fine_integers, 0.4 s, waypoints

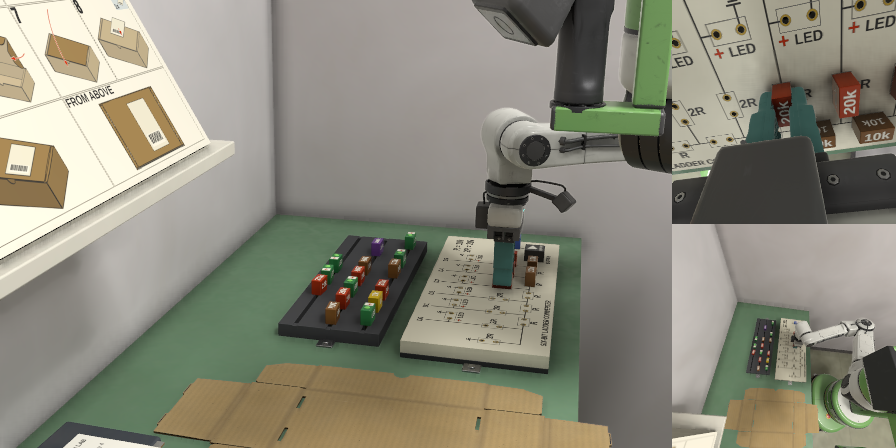R 536 -297 21, 0 0 -100, 1 -100 0, 15. Base. Camera 439 1061 530, 25 -92 -30, -96 -26 0
53627,-29694,2057,31392,153,-25,1463,0,0,0

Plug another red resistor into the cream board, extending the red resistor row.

53635,-29702,2227,31413,332,-50,2863,32,21,4
